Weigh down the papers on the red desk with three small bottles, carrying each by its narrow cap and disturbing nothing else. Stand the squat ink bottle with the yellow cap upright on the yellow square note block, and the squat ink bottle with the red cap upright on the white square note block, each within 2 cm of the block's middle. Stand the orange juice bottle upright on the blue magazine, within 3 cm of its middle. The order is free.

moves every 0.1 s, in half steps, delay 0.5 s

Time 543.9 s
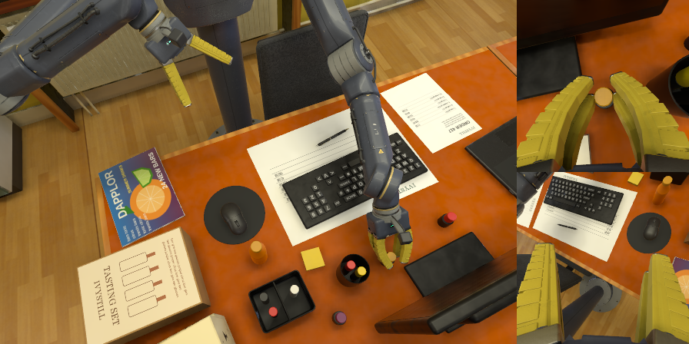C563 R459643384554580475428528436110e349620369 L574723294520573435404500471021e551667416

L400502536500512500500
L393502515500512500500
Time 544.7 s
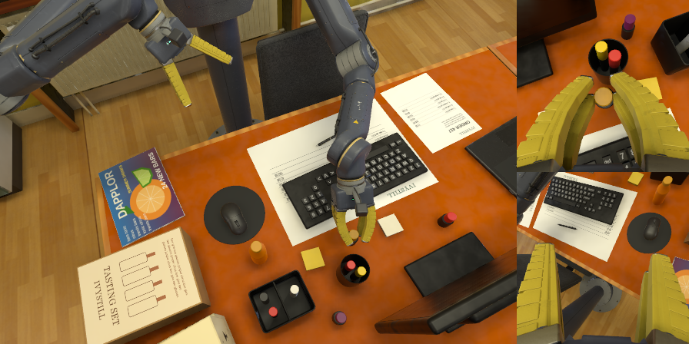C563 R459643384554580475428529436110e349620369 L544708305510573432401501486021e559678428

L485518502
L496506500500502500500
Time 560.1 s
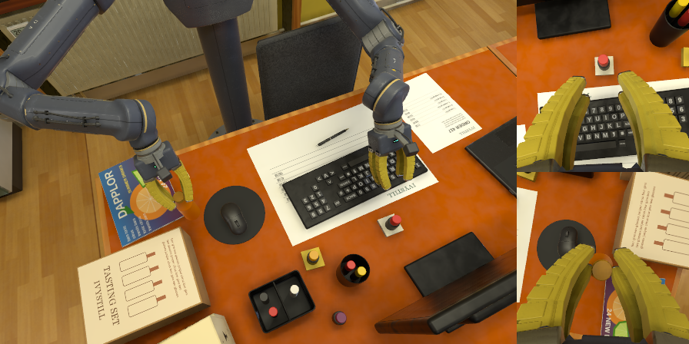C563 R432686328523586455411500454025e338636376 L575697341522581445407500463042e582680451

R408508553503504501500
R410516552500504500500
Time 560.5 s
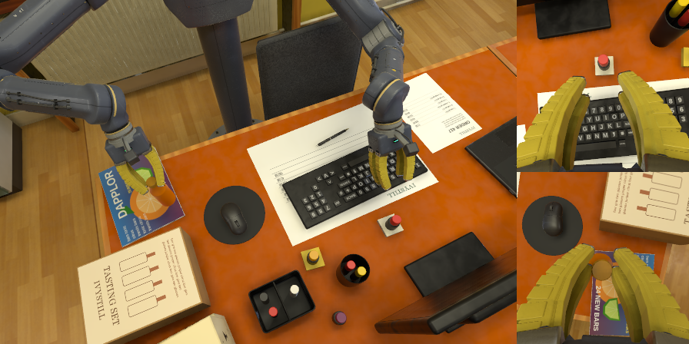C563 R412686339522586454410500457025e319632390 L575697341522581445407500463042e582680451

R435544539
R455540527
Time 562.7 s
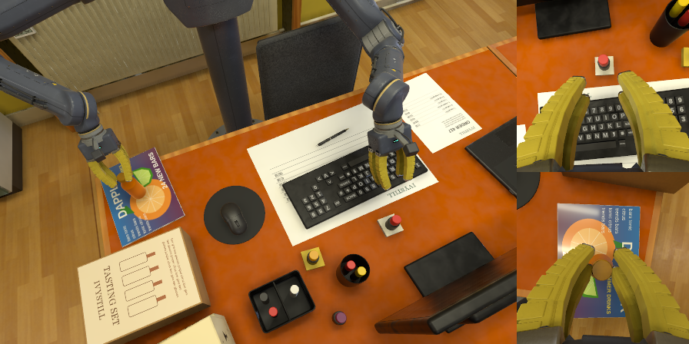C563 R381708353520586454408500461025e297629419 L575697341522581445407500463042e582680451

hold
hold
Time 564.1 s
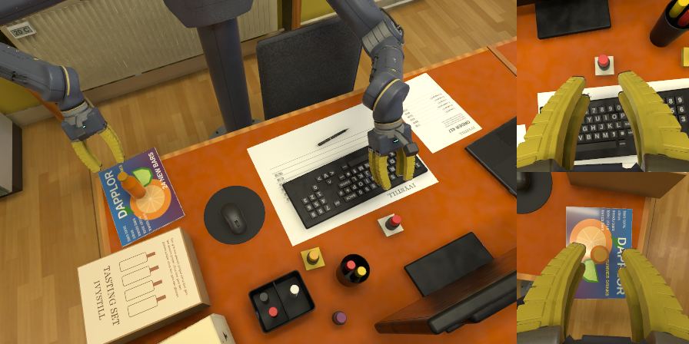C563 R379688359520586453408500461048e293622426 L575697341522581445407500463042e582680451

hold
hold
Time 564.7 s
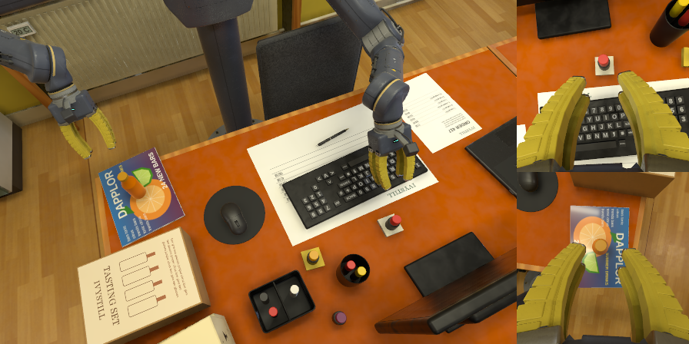C563 R377679364520586454408500461048e290618433 L575697341522581445407500463042e582680451

hold
hold
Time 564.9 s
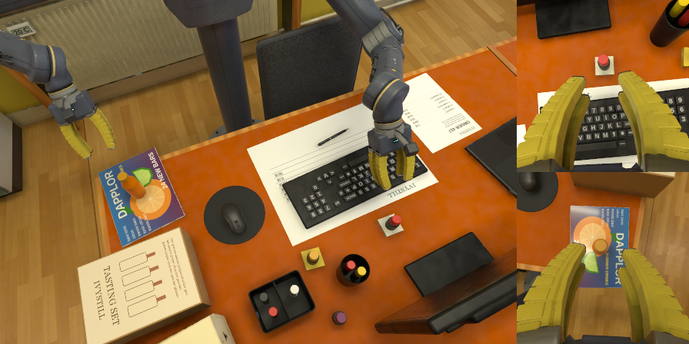C563 R377679364520586454408500461048e290618433 L575697341522581445407500463042e582680451

hold
hold
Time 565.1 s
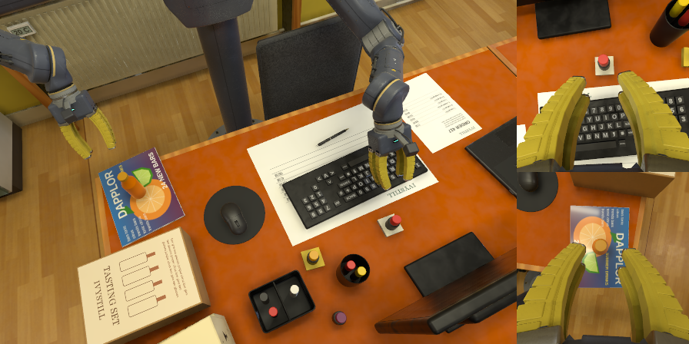C563 R377679364520586454408500461048e290618433 L575697341522581445407500463042e582680451

hold
hold
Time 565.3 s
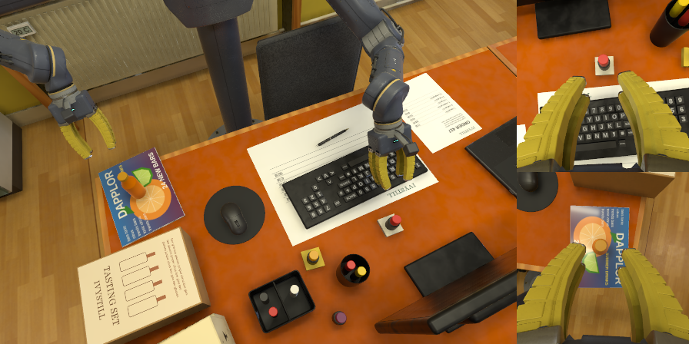C563 R377679364520586454408500461048e290618433 L575697341522581445407500463042e582680451

done
